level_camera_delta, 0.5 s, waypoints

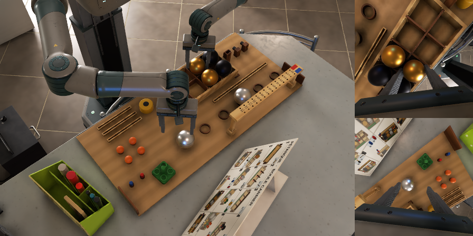R -2 1108 637, 0 100 -1, -100 1 8, 90. L 85 1219 1024, 0 100 0, -100 0 8, 72. Base. Camera 2181, 0 85 53, 100 0 0

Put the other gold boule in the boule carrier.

R504503505501500501500 L500503500500500499515 B500500500
